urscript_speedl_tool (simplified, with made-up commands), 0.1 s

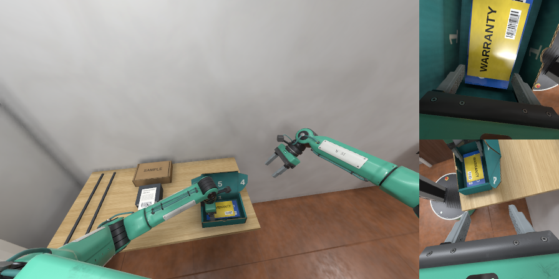R 300 556 455, -56 82 -13, -9 9 99, 72. L 10 754 349, 9 100 2, 9 1 -100, 87. Base. Head 10 39. Camera 796, 0 63 77, 100 0 0

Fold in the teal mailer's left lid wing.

right: speedl(in_tool([0.000, 0.000, 0.000, 0.00, 0.00, 0.00]), a=5)
right: rq_move(89)
left: speedl(in_tool([0.012, 0.011, -0.170, 0.00, 0.00, 0.00]), a=5)
left: rq_move(52)
set_base([0.000, 0.000, 0.00])
set_head([0.00, 0.00])
